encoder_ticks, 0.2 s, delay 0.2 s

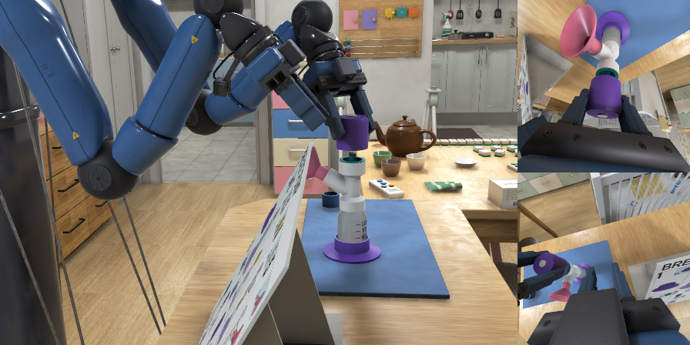R joints -7 16 134 -5 -109 4, 548 -174 1099, 65 0 -76, 0 -100 0, 30. L joints -20 28 104 18 -101 -22, 596 -46 1057, 36 -45 -82, 78 63 0, 54. Torso joints 691. Base. Camera 654 -1063 1255, -21 94 -26, 98 21 -3
1964,2225,3570,1989,805,2092,30,1817,2370,3233,2248,904,1792,54,691,0,0,2048

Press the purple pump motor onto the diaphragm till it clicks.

1964,2225,3570,1989,805,2092,30,1817,2359,3224,2247,922,1786,44,691,0,0,2048
